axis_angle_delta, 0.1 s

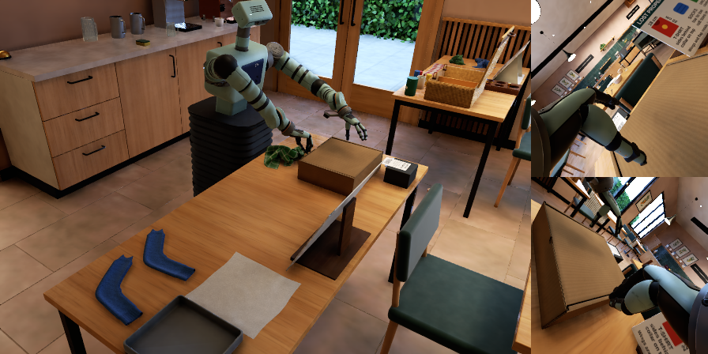R 550 -217 162, 22 10 -97, 81 54 24, 0, tips 12 35 104, 18 42 105, 3 42 105. L 671 27 161, 35 -14 -93, -87 33 -38, 81, tips 12 11 103, 17 -88 105, 3 -90 105. Base. Camera 1295 -1673 968, -47 73 -50, 83 56 2

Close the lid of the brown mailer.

right position: 0.2 0.2 0.0; rotation: 0.20 0.69 -0.69 4.3; thumb: 0.0 0.3 -0.1; index: -0.1 -0.2 -0.1; middle: 0.0 0.0 0.0
left position: 0.9 -0.6 0.0; rotation: -0.29 -0.75 -0.60 2.5; thumb: 0.0 0.0 0.0; index: 0.0 -0.1 0.0
base: 0.0 0.0 0.0
